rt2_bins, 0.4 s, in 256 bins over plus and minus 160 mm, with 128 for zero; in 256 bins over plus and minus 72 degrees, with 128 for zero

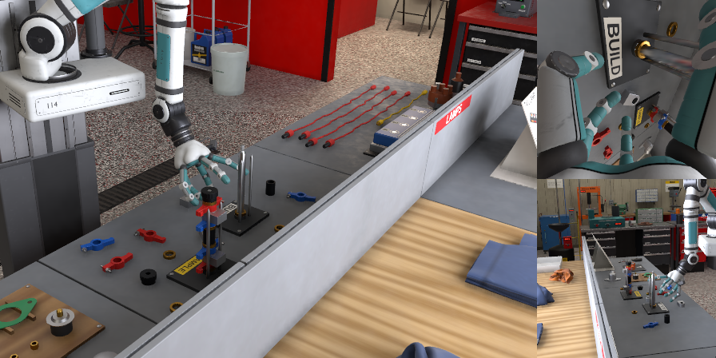R 395 254 894, 60 11 -79, 65 -65 40, 139, tips 0 -59 147, 108 -35 132, 67 92 131, -35 48 147, -16 -5 147. Camera 1576 -612 1670, -66 60 -44, 65 75 5

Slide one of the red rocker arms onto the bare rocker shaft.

0 119 87 145 105 146 155 31 128 128 128 128 128 128 128 128 128 128 128 128 128 128 128
